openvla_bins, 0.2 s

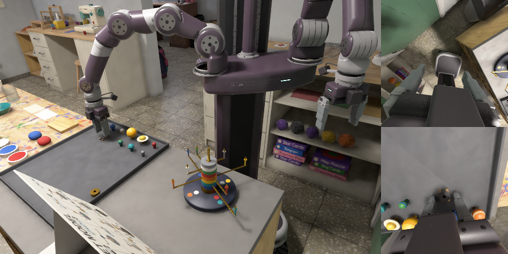R -387 18 1135, 6 86 51, -81 -26 53, 46. L 431 -14 759, 6 85 52, -99 12 -9, 94. Base. Camera 621, -6 -86 -51

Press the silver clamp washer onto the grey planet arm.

129 137 134 128 128 128 124 128 128 128 128 128 128 255 128 128 128
